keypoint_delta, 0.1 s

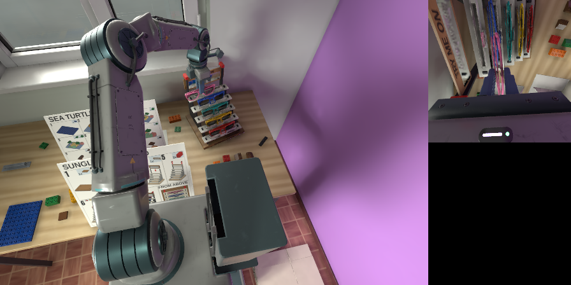R -58 612 667, 0 100 -1, 46 -1 -89, 16. Base. Head -100 57. Camera 868, 0 84 54, 100 0 0

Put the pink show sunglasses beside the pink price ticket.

R511500517502500497497500505 B500500500
